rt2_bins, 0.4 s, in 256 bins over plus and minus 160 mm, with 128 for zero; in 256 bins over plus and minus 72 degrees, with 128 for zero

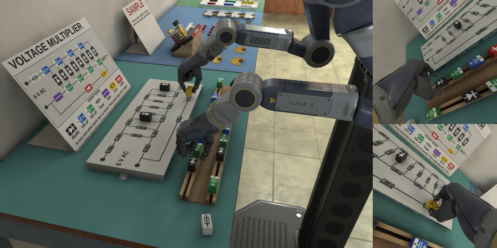R 417 -140 60, -1 0 -100, 100 0 -1, 7, tips 15 31 124, 15 61 125, 7 45 63, -10 42 57, -22 42 51. L 324 211 66, 1 0 -100, -100 0 -1, 21, tips 14 -22 124, 15 -72 125, 7 -44 74, -10 -40 66, -21 -39 59. Base. Camera 199 811 583, 19 -80 -57, -97 -23 0

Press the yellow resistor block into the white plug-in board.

0 129 129 125 129 126 128 255 128 128 128 128 128 128 128 128 128 128 128 128 128 128 128 128 128 128 128 128 128 198 128 128 128 128 128 128 128 128 128 128 128 128 128 128 128 128 128 128
